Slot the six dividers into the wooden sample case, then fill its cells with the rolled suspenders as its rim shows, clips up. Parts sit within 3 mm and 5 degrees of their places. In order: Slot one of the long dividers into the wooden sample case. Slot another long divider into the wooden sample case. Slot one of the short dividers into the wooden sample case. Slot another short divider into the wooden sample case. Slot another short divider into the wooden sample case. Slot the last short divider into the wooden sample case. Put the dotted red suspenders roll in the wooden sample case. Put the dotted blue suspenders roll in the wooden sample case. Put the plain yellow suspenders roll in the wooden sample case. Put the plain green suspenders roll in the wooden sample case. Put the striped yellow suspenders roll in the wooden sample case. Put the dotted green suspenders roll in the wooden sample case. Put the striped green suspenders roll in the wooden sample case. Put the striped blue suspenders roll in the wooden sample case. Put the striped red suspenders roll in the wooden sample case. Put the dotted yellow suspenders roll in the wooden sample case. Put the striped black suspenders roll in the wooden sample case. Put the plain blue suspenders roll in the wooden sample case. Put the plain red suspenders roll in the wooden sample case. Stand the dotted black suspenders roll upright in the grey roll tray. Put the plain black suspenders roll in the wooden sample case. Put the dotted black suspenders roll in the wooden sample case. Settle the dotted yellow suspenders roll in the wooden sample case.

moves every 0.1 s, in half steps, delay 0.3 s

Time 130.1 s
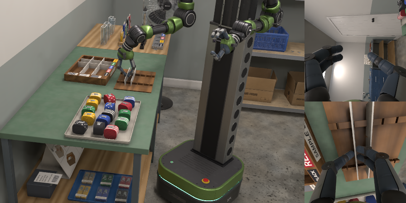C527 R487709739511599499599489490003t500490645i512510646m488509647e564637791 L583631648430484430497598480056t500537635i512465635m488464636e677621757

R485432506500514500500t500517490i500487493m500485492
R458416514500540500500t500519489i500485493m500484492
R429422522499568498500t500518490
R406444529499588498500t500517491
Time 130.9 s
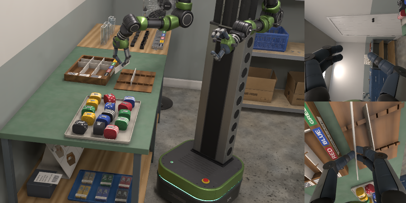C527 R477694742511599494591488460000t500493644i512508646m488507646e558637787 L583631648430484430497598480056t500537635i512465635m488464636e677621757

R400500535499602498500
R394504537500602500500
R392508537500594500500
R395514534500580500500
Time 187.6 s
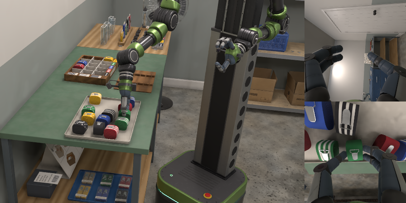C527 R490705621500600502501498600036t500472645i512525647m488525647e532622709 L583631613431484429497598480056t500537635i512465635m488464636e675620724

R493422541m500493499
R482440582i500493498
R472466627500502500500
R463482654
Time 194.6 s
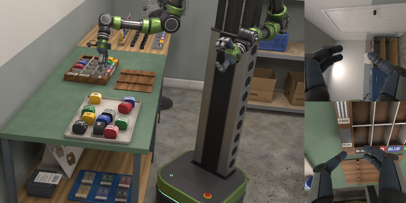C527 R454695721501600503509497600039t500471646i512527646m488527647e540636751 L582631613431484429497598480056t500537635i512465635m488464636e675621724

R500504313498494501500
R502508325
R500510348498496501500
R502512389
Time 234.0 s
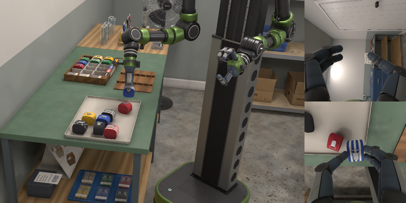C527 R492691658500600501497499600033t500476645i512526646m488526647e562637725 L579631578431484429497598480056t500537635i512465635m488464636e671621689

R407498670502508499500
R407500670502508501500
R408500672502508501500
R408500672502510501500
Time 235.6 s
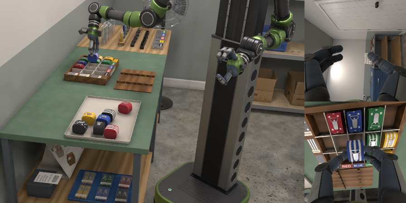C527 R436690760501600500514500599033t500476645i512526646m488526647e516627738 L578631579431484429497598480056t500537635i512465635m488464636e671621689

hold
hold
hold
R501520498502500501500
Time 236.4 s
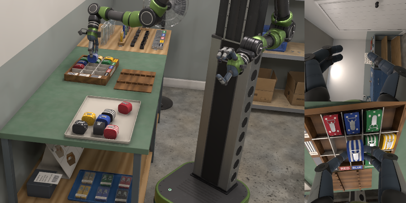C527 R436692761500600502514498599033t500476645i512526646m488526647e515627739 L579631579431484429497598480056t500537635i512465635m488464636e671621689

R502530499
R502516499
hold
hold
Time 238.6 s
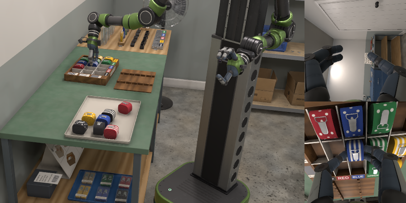C527 R436703761500600503514497599037t500473646i512527647m488527647e513626739 L579631579431484429497598480056t500537635i512465635m488464636e671621689

R502486499
R502472499t500499500
R505462495t500498500
R512458468
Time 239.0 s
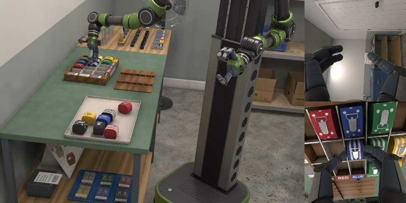C527 R436703761500600503514497599038t500473645i512528647m488528647e513626739 L579631579431484429497598480056t500537635i512465635m488464636e671621689

R519462430i500501500
R533474382
R539484347
R547494322
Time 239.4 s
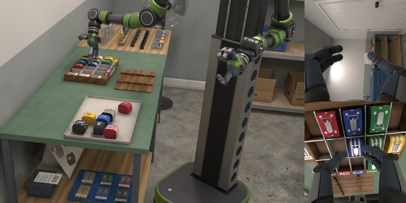C527 R436698760500600503514497599039t500471645i512527647m488528647e515627738 L579631579431484429497598480056t500537635i512465635m488464636e671621689

R548498313498502501500
R550500313
R549500315
R549502315498502501500
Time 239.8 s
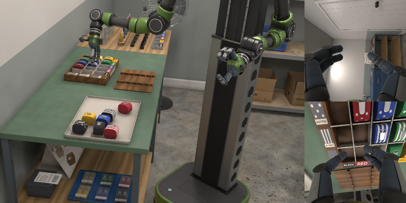C527 R442694737500600503514497599040t500471645i512528647m488528647e527633727 L579631579432484429497598480056t500537635i512465635m488464636e671621689

R549502315
R548502313
R548500313496502501500
R548502313
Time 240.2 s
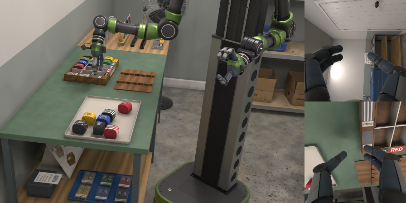C527 R449695705500600503515497599040t500471645i512528647m488528647e538636719 L579631578431484429497598480056t500537635i512465635m488464636e671621689

R548502313496504501500
R547502314
R546502312
R546500312498502499500
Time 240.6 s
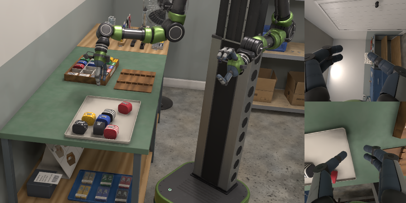C527 R457695673500600503516497599040t500471645i512528647m488528647e542637715 L579631578431484429497598480056t500537635i512465635m488464636e671621689

R548500312498502499500
R548500312
R548500312496502501500
R547502314
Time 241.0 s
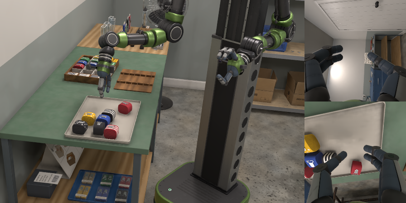C527 R465695642500600503517497598040t500471645i512528647m488528647e538636708 L579631578431484429497598480056t500537635i512465635m488464636e671621689

R546504318
R541508337498502501500
R534510365
R521512415
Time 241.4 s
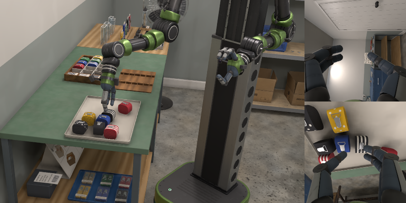C527 R473696610500600502519498598040t500471645i512528647m488528647e531631692 L579631578431484429497598480056t500537635i512465635m488464636e671621689

R511510459
R503506489
hold
hold
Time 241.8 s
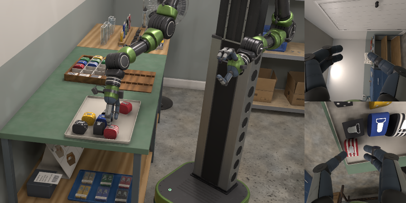C527 R479698585500600502519498598040t500471645i512528647m488528647e526621674 L579631578431484429497598481056t500537635i512465635m488464636e671620690

hold
hold
hold
hold
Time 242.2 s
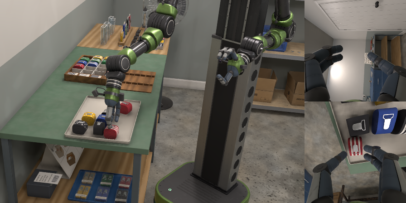C527 R479699584500600501519499598040t500471645i512528647m488528647e526620672 L579631578431484429497598480056t500537635i512465635m488464636e671620690

hold
R499498504
hold
R499498504
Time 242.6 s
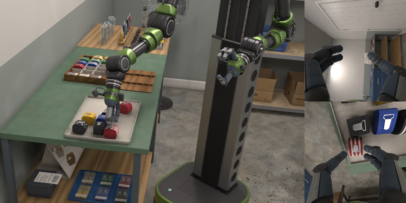C527 R479699584500600501519499598040t500471645i512528647m488528647e526620672 L579631578431484429497598480056t500537635i512465635m488464636e671620690

hold
hold
hold
R501512504t500497500i500503500m500503500
R501524504
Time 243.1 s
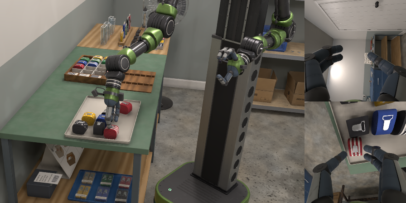C527 R479699584500600501519499598040t500471645i512528647m488528647e525620672 L579631578431484429497598480056t500537635i512465635m488464636e671620690

R501530504
R501528502
hold
R501510502
hold
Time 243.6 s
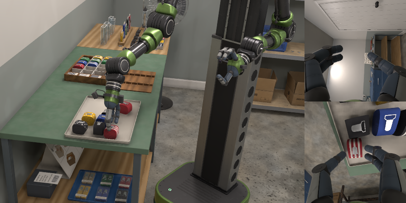C527 R479702584500600501519499598045t500469645i512531647m488531647e525619671 L579631578431484429497598480056t500537635i512465635m488464636e671620690

hold
hold
Rt500504500i500496500m500495500
R501500502t500505500i500495500
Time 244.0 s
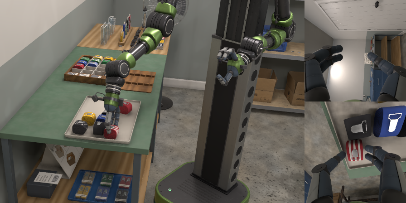C527 R479705584500600501519499598045t500468645i512531647m488531647e524619670 L579631578431484429497598480056t500537635i512465635m488464636e671620690

Rt500505500i500495500m500494500
Rt500505500i500495500m500494500
Rt500505500i500495500m500494500
R502496501t500501500i500499500m500498500
R502480501t500505498i500497499m500496498
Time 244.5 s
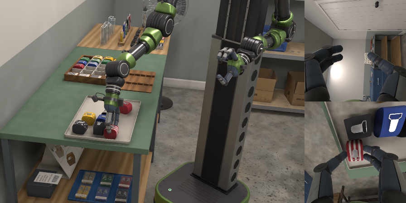C527 R479705584500600501519499598036t500473645i512526647m488526647e524618670 L579631578431484429497598480056t500537635i512465635m488464636e671620690

R502458501t500509497i500494498m500493497
R501430502t500511497i500493498m500492498
R499414511m500492498
R488418545i500493498
R476438590m500491498
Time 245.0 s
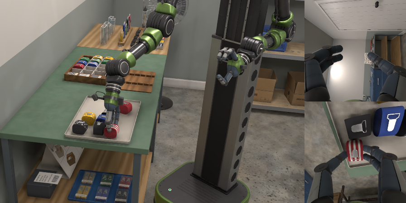C527 R479702584500600501519499598034t500474645i512525647m488525647e525619671 L579631578431484429497598480056t500537635i512465635m488464636e671620690

R464464637500498500500
R456482667
R450494683
R450498687502498499500
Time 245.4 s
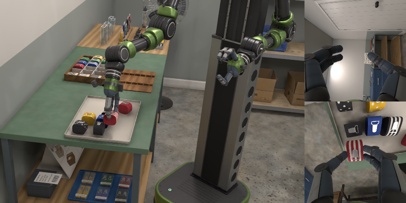C527 R477690590500600501519499598033t500475645i512525646m488525647e528625679 L579631578431484429497598480056t500537635i512465635m488464636e671620690

R450500687
R450498687502498499500
R450500687
R450500687502498499500
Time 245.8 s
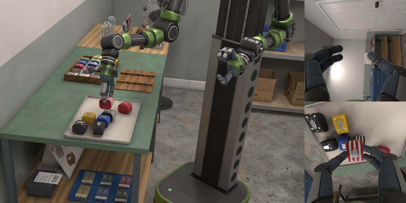C527 R469687619500600500518500598033t500475645i512525646m488525647e533633698 L579631579431484429497598480056t500537635i512465635m488464636e671620690

R450500687
R450500687502498501500
R448498688501498502500
R448500688
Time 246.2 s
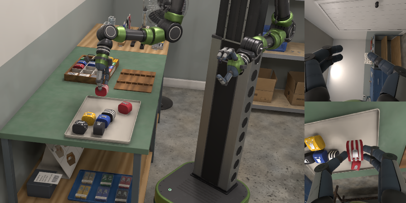C527 R461687651500600501518499598033t500475645i512525646m488525647e539636710 L579631578431484429497598480056t500537635i512465635m488464636e671621689

R448500688502498499500
R448500688502498499500
R448500688502498499500
R448498688502498499500
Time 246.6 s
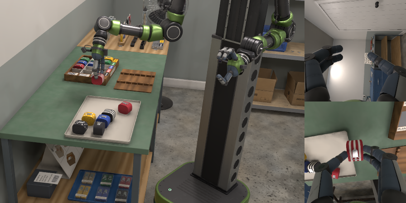C527 R452687682500600500516500599033t500475645i512525646m488525647e540636716 L579631578431484429497598480056t500537635i512465635m488464636e671621689

R448500688
R448502683502498499500
R454508665
R462510638
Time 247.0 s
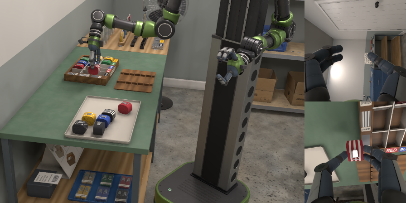C527 R444688714500600500515500599033t500475645i512525646m488525647e532635721 L579631578431484429497598480056t500537635i512465635m488464636e671621689

R477512588
R489510543
hold
hold
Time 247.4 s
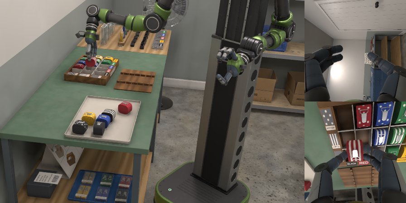C527 R436689742501600500514500599033t500475645i512525646m488525647e519630731 L579631579431484429497598480056t500537635i512465635m488464636e671621689

hold
R502498499
hold
hold
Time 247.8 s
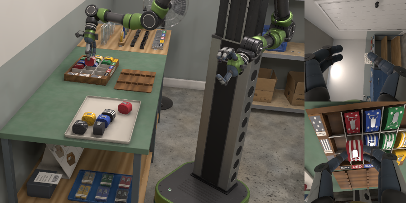C527 R434691748500600501514499599033t500475645i512525646m488525647e517629733 L579631579431484429497598480056t500537635i512465635m488464636e671621689

hold
hold
R505496496
hold
hold
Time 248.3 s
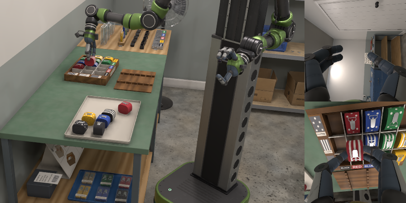C527 R434691748500600501514499599033t500475645i512525646m488525647e517629733 L579631579431484429497598480056t500537635i512465635m488464636e671621689

hold
R502520499
R502540499502498501500
R502556499
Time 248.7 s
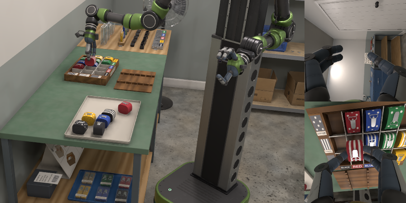C527 R434690747500600501514499599033t500475645i512525646m488525647e517629733 L579631579431484429497598480056t500537635i512465635m488464636e671621689

R502558499
R502546499
R502532499
hold
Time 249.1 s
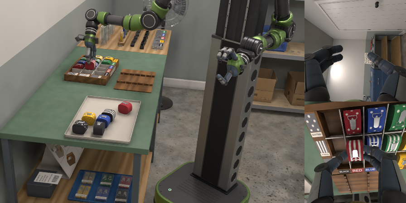C527 R434697747500600502514498599033t500475645i512525646m488525647e517629733 L579631579431484429497598480056t500537635i512465635m488464636e671621689

R502506499
hold
hold
hold
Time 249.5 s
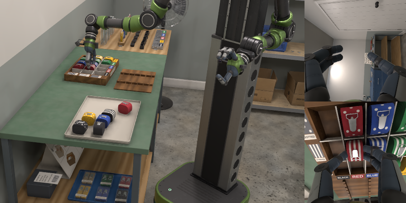C527 R434703747500600502514498599033t500475645i512525646m488525647e515628733 L579631579431484429497598480056t500537635i512465635m488464636e671621689

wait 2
Rt500505499i500496499m500496499
Rt500501500i500499500m500499500
Rt500499500i500502500m500502500
Rt500498500i500502500m500502500
Ri500502500
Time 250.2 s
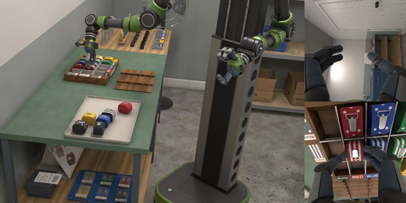C527 R434703747500600502514498599034t500474645i512525646m488525647e515628734 L579631579431484429497598480056t500537635i512465635m488464636e671621689

Rm500501500
R502494499m500501500
R502490499
R504478499
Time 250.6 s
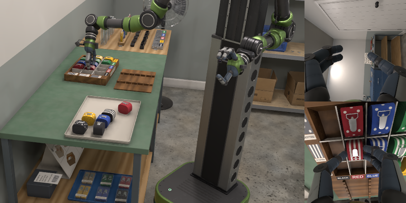C527 R434703747500600502513498599038t500472646i512527647m488527647e515628733 L579631579431484429497598480056t500537635i512465635m488464636e671621689

R504468499m500501500
R506460484t500499500
R510460454
R513466413
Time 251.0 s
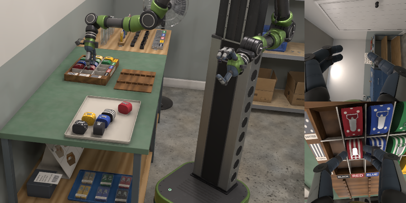C527 R434701747500600502513498599038t500472645i512528647m488528647e516628733 L579631579431484429497598480056t500537635i512465635m488464636e671621689

R519478372
R523490341
R527496326
R528500321498498501500
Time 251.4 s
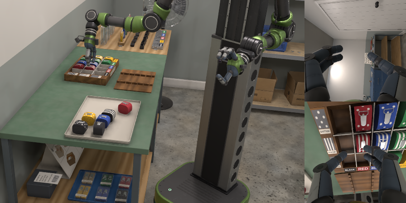C527 R435695738500600502514498599040t500471645i512528647m488528647e519630730 L579631579431484429497598480056t500537635i512465635m488464636e671621689

R528500321
R528502321
R526502322
R526502322498498501500
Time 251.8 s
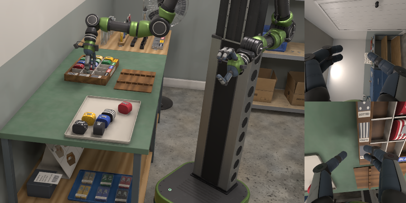C527 R439695709500600503513497599040t500471645i512528647m488528647e527634721 L579631578431484429497598480056t500537635i512465635m488464636e671621689

R526500322
R526500322
R525500320
R525500320496498501500
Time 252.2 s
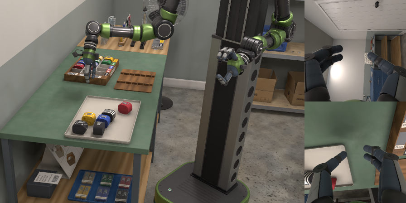C527 R443695679500600503512497599040t500471645i512528647m488528647e529634714 L579631578431484429497598480056t500537635i512465635m488464636e671621689

R528502321
R528502321
R527504324
R524506335
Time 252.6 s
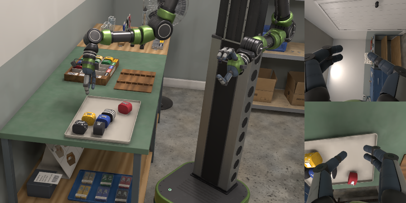C527 R447696648500600502511498599040t500471645i512528647m488528647e526632706 L579631578431484429497598480056t500537635i512465635m488464636e671621689

R522510359
R516512398
R511510443
R505508480
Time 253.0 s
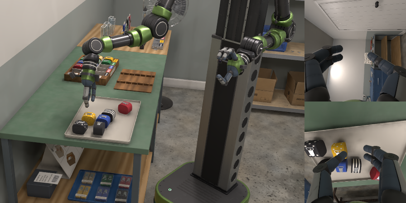C527 R451697619500600502511498599040t500471645i512528647m488528647e519627692 L579631578431484429497598480056t500537635i512465635m488464636e671621689

hold
hold
hold
hold
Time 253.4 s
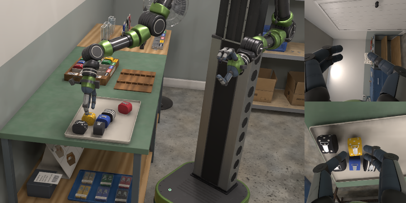C527 R452699609500600502511498599040t500471645i512528647m488528647e516622683 L579631578431484429497598480056t500537635i512465635m488464636e671620690

hold
hold
hold
R501498502
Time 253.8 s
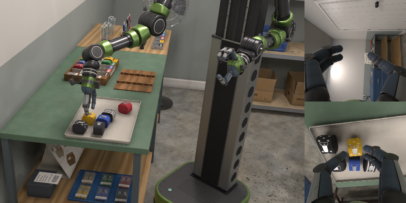C527 R452699609500600501511499599040t500471645i512528647m488528647e516622683 L579631578431484429497598480056t500537635i512465635m488464636e671620690

hold
R501498502
R501498502
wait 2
R502510501500498500500t500497500i500503500m500503500
R504522501
R504530499
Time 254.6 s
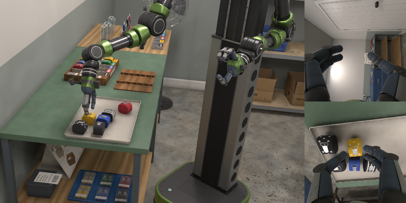C527 R452699609500600501511499599040t500471645i512528647m488528647e515622683 L579631578431484429497598480056t500537635i512465635m488464636e671620690

R504528501
R502520501
hold
hold
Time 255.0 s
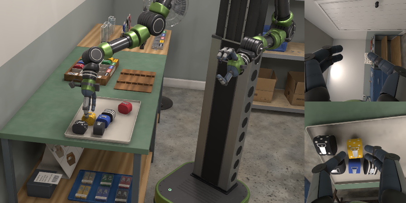C527 R452703609500600501510499599045t500468645i512530647m488531647e515621682 L579631578431484429497598480056t500537635i512465635m488464636e671620690

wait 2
Rt500505500i500495500m500494500
R500500500
Rt500505500i500495500m500494500
Rt500505500i500495500m500494500
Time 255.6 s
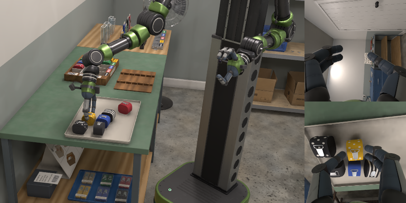C527 R452705609500600501510499599045t500468645i512531647m488531647e514620682 L579631578431484429497598480056t500537635i512465635m488464636e671620690

R502500501t500501500i500495500m500499500
R502496501t500503499i500498499m500497499
R502480501t500507498i500496499m500494498
R502456501t500511497i500494498m500492498
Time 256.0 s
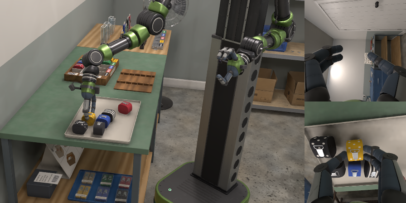C527 R452705609500600501510499599035t500473646i512526647m488525647e514620681 L579631578431484429497598480056t500537635i512465635m488464636e671620690

R502430501i500493498m500492498
R501414510500496500500i500492498m500491498
R497418540495488505500
R490436582491476511500
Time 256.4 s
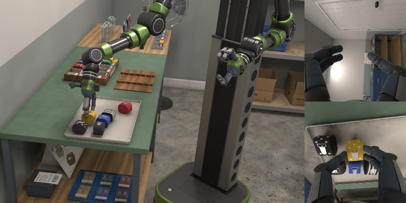C527 R452701609500600501510499599033t500474645i512525647m488525647e515621682 L579631578431484429497598480056t500537635i512465635m488464636e671620690

R483460630488458518500
R478476662490442522500
R475486682494430529500
R474490686499422534500
